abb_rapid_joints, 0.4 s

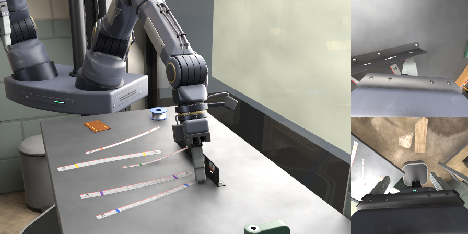R joints -58 43 -27 68 2 84 35, 439 75 1105, 0 0 -100, 0 -100 0, 110. L joints 36 45 -23 62 6 39 69, 476 681 865, 23 25 -94, 81 49 32, 0. Torso joints 511. Camera 1235 972 1294, -85 -39 -34, -42 91 0
T_ROB_R: MoveAbsJ [-57.6,42.8,-26.7,68.3,1.5,84.2,35.1], vmax, fine, tool0;
T_ROB_R: g_MoveTo 110.0;
T_ROB_L: MoveAbsJ [35.6,45.4,-22.8,62.0,5.7,39.5,69.3], vmax, fine, tool0;
T_ROB_L: g_MoveTo 0.0;
Set_torso [510.6];

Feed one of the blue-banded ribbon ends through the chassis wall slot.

T_ROB_L: MoveAbsJ [35.1,45.0,-23.2,61.7,5.5,41.3,69.8], vmax, fine, tool0;
T_ROB_L: g_MoveTo 20.0;
